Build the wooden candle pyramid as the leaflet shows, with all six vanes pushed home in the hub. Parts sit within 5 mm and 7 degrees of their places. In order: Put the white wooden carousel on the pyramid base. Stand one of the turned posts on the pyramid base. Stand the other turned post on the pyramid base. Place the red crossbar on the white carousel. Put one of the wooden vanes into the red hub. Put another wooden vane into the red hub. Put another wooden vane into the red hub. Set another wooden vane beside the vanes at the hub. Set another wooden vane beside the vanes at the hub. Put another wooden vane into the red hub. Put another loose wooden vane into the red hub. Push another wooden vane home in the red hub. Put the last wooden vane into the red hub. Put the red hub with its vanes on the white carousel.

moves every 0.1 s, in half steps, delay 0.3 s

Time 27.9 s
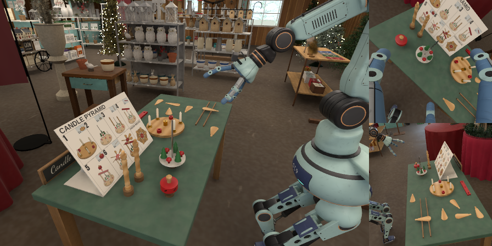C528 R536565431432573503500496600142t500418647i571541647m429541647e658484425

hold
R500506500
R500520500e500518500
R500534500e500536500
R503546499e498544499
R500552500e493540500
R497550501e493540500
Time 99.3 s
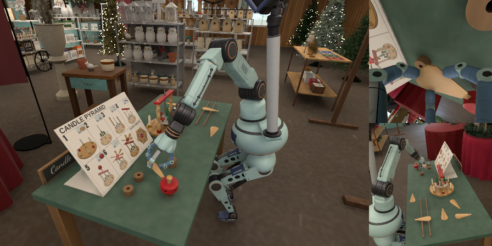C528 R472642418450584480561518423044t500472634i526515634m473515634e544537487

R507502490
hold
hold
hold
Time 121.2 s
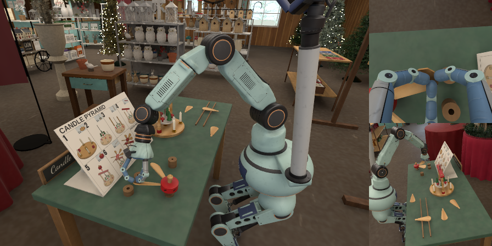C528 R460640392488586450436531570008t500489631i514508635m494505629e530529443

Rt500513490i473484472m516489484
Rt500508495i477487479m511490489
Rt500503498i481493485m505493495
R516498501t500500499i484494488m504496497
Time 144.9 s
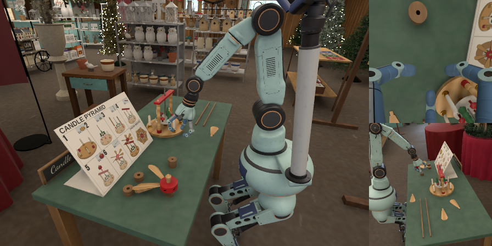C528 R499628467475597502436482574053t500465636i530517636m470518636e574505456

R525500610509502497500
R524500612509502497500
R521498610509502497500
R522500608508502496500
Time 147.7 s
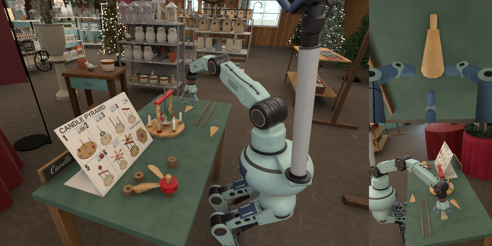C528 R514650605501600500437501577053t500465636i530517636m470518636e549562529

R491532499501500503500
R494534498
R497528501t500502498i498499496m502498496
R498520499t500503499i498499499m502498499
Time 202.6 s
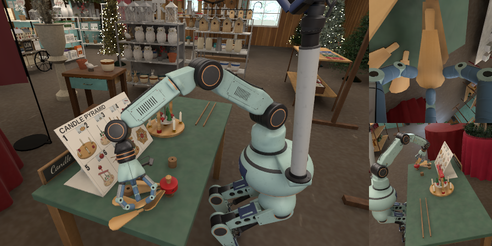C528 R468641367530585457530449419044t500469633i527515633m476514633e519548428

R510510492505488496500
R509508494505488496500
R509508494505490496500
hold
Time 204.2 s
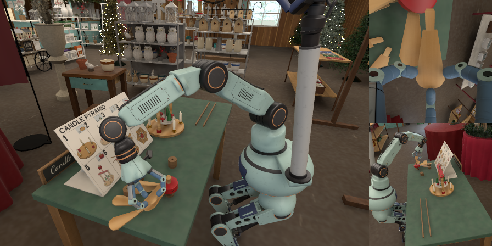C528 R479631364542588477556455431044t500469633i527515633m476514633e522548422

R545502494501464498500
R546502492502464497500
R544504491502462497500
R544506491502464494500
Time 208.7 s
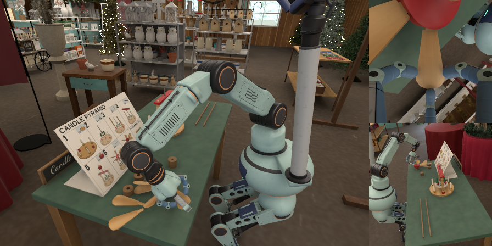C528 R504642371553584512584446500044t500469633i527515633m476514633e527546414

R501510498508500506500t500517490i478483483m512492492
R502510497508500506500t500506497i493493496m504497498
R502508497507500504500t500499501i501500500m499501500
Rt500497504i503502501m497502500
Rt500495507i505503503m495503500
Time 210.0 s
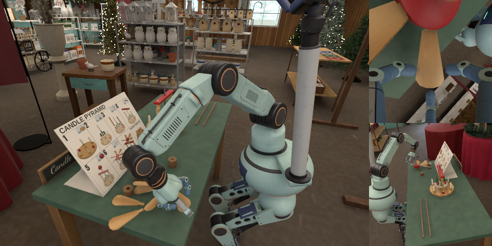C528 R504644371550585517586450497055t500466636i532518637m469518637e528547412

R482460495500512514500
R485472497500518522500
R487486498499522526500
R488492499498526528500
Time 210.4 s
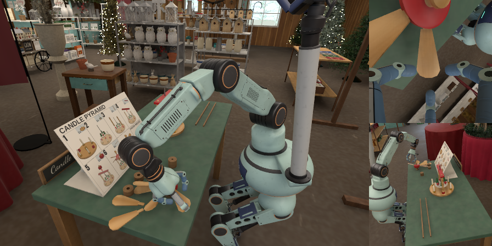C528 R501636370547587516588453494054t500466636i531517636m470517636e529545413

R488496499497526527500
R488496499497526527500
R488498499495528526500
R487498498495530526500
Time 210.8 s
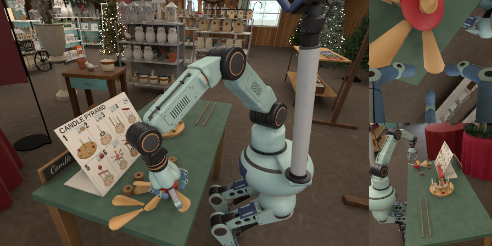C528 R497633369532594508593470478054t500466636i531517636m470517636e534536417

R487498498494530523500
R487498498493530522500
R487498498491530521500
R487498498492530519500
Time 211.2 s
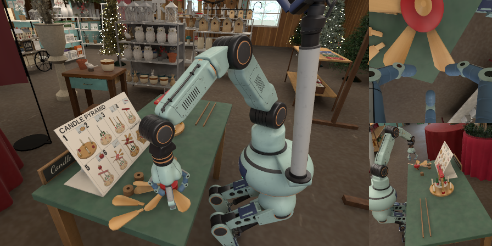C528 R495633369516599501591485461054t500466636i531517636m470517636e539529422

R484500499491532518500
R484500499490534515500
R484500499489534512500
R482500498489534512500
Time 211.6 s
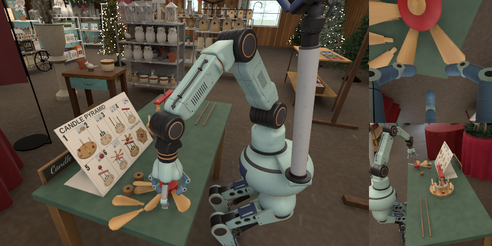C528 R491633368499600492580496440054t500466636i531517636m470517636e543524425

R482500498489536509500
R482500498490536508500
R482500498489536505500
R482500498489536502500
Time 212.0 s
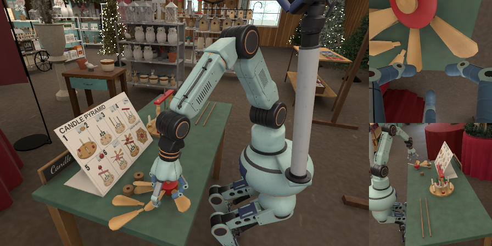C528 R487633368486598486562498421054t500466636i531517636m470517636e545522427

R479500498490536501500
R481500497491536499500
R481500497491536496500
R479500498491536496500
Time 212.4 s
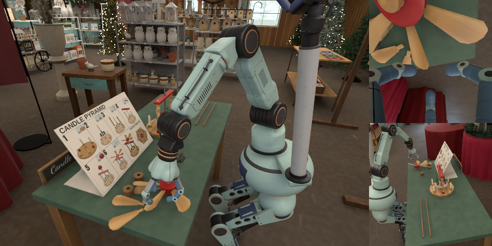C528 R482633367479596483538492408054t500466636i531517636m470517636e545522428

R479502498492536494500
R481502497492536494500
R481500497492538494500
R479500498492536494500
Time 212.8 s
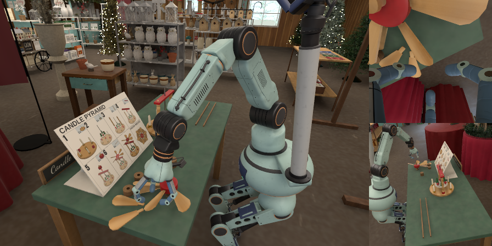C528 R478633366477596483511485402054t500466636i531517636m470517636e544523427

R479502498492536494500
R479502496492536494500
R481500497492536494500
R481500497491536496500
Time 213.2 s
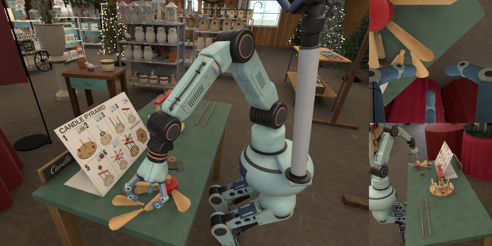C528 R474633366477596483483479404054t500466636i531517636m470517636e541525426

R481502497491536496500
R478502497490536493500
R479504498490536493500
R479504498492536494500
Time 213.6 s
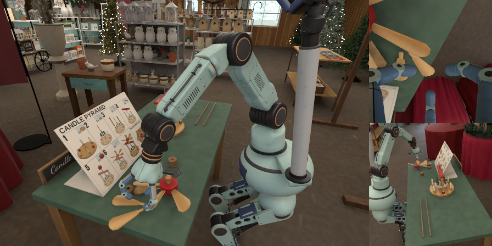C528 R469633365476596483457474414054t500466636i531517636m470517636e539527425

R481502497493536493500
R481502497494536491500
R481504497495536489500
R481504497495536489500
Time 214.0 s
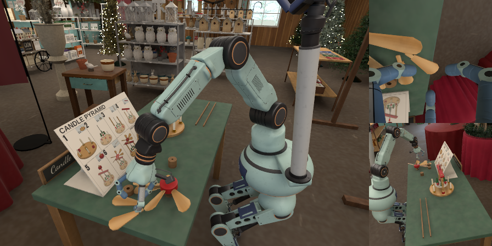C528 R465634365476596483436472428054t500466636i531517636m470517636e537529424

R481504497495536489500
R479506498498536489500
R479508498499536487500
R481510497499536487500
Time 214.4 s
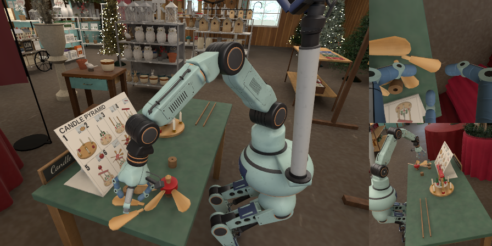C528 R461634364480597486415476453054t500466636i531517636m470517636e533533422

R481510497501536488500
R481510497501536488500
R481512497501536488500
R481514497502534489500
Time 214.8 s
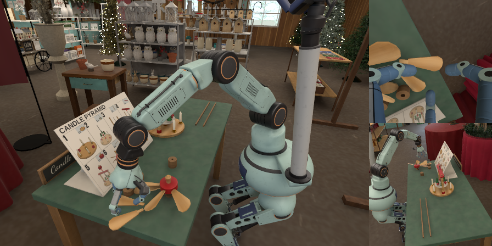C528 R456636363486598490404484478054t500466636i531517636m470517636e529540419

R481514497502536489500
R482516498504536491500
R482516498504536491500
R481516497503536492500
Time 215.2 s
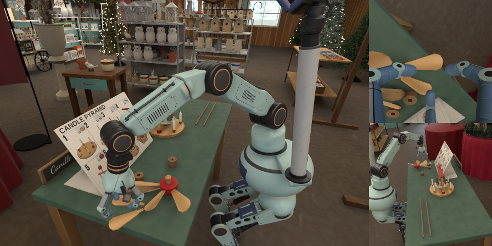C528 R452639363493600494400493505054t500466636i531517636m470517636e524548416

R482516498504536493500
R487520498503528495500
R492526497502518497500
R496530499
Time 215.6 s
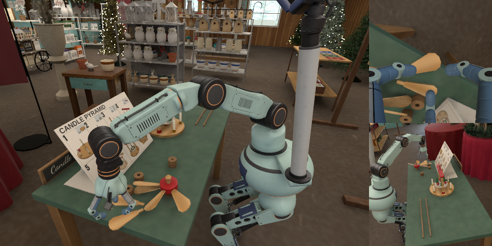C528 R448642362498600498405499532054t500466636i531517636m470517636e520559412

R498532499500502500500
R500520500
hold
hold
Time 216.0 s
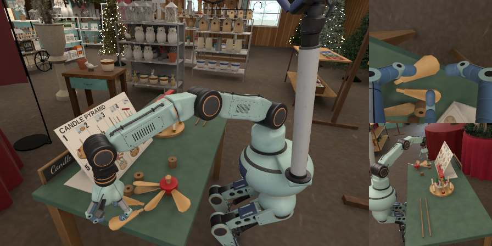C528 R447648362501600500410501543054t500466636i531517636m470517636e517568410

R504510498
R507522497
R506526499
R504524501
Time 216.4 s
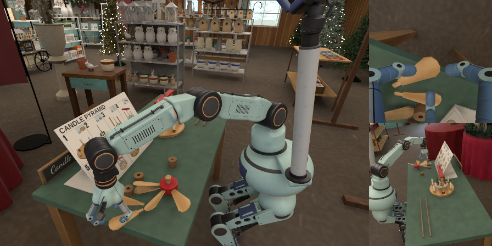C528 R447650362500600500410501543054t500466636i531517636m470517636e517568410

R503522499
R501518498t500501498i497499496m502499496
R500512500t500503498i497498499m503498499
R502508501t500508498i489494496m511494496
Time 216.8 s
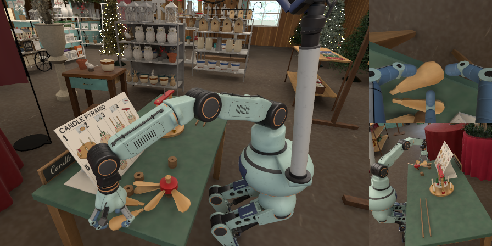C528 R448655362500600500410501543054t500466636i531517636m470517636e517569410

R502506501t500501498i499500499m501500499
Rt500501501i496498498m503498498
Ri498499499
Rt500503498i496498498m505497497
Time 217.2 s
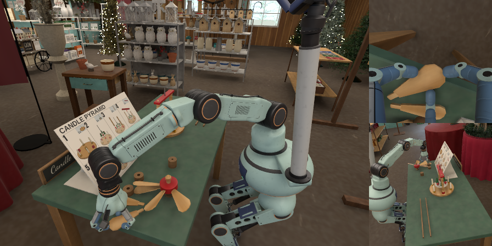C528 R448658362500600500410501543044t500469634i526515634m474515634e517570410

Rt500504497
Rm505496497
Rt500505497i496497498m506496497
Ri495497498m506495497
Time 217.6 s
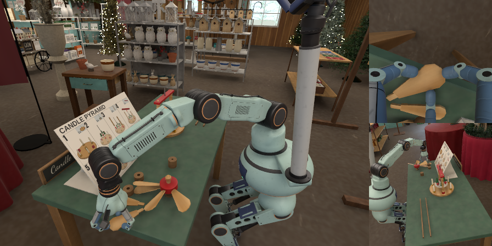C528 R448658362500600500410501543044t500468634i525515633m474515633e517570410

Rt500506497i494496498m507495497
R500498500t500507496i493496497m508494496
R496478502
R492456504t500508496i492495496m509493495
R489440505
R491436506502498501500t500509495i490494495m510492494
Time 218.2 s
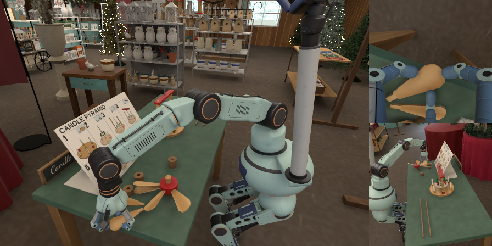C528 R449657362500600500410501543044t500468633i525514633m474515633e517570410

R503440509503488499500t500510495m511491494
R518446512506476499500i489493494m512491493
R531462516508470496500
R536474514508466496500t500512494i488493493m513490492
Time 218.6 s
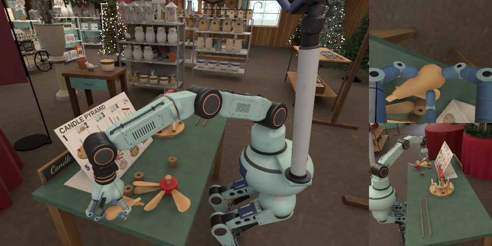C528 R447645363500600500409500541044t500468633i525514633m474515633e517566411

R539482514508464496500i487492493m514489492
R539482514508464496500
R539484514509464494500t500513493i486491492m515488491
R539486514507464493500
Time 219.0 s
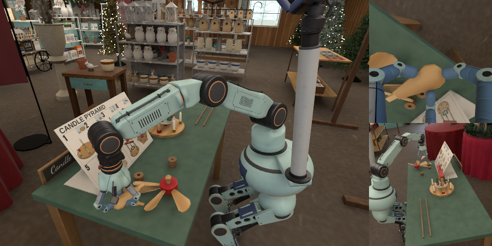C528 R453637366501600505402500519044t500468633i525514633m474515633e521557413

R539488514507466493500t500515492i485490491m517488489
R541488515507464493500
R540488512508464491500i483490490m518487489
R540490512508466491500t500516491i483489489m518486488
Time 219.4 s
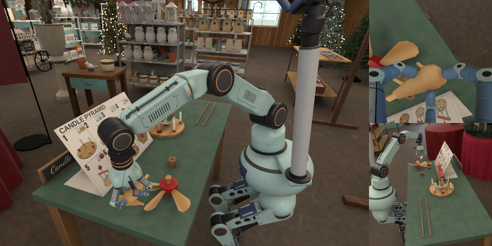C528 R461634369503599510400503495044t500468633i525514632m474515633e525548414

R541492515507466490500t500517491i482489489m519486487
R541492515507466490500
R541492515507464490500t500518490i481488488m520485486
R539494514505464489500
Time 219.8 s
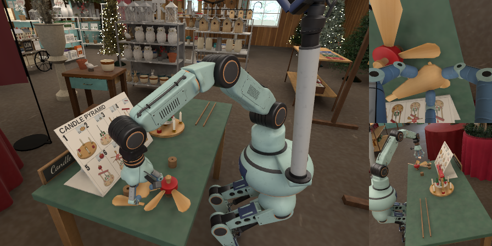C528 R471631373505598518407511466044t500468633i525514632m474515633e530542415

R539494514505466489500t500519489i480487487m521484485
R542496513506466487500i479487486m522484484
R542496513506466487500t500520488
R541496515506466487500i478486485m523483483
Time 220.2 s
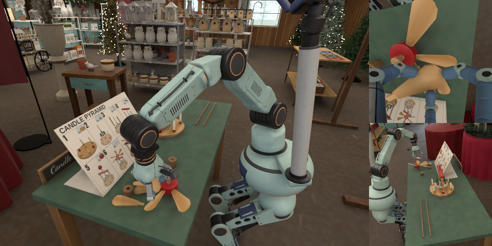C528 R479630377507597523420519443044t500468633i525514632m474515633e534536417

R541496515506466487500t500521487i478486484m524483482
R539498514504466486500
R539498514504468486500t500522486i477485483m525482481
R539498514506468484500
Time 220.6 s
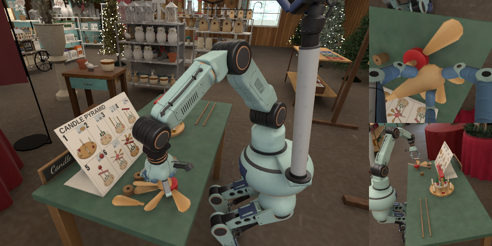C528 R488629380508595529440528425044t500468633i525514633m474515633e537532418

R541500515506466484500
R542502513506466484500
R541502515504468483500
R541504515504468483500
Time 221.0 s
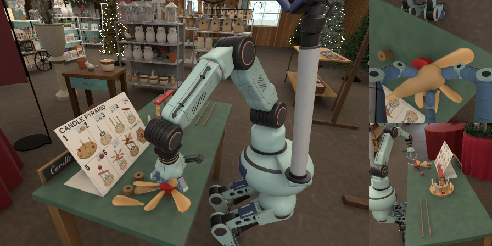C528 R497628383510593535464536414044t500468634i525514632m474515633e541529418

R539504514504468483500
R540504512505468482500t500523485m525482480
R539504514505468482500
R541504515503470481500
